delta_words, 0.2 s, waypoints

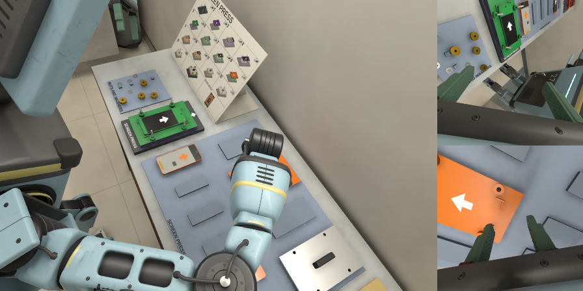R 155 716 340, -1 100 0, -42 0 -91, 52. L -226 561 777, 16 66 -73, -13 -72 -68, 110. Base. Camera 1631, 9 83 55, 99 -10 0

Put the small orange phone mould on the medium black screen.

R right 39 down 2 near 12 cw 5 close 3 L right 0 B500500500
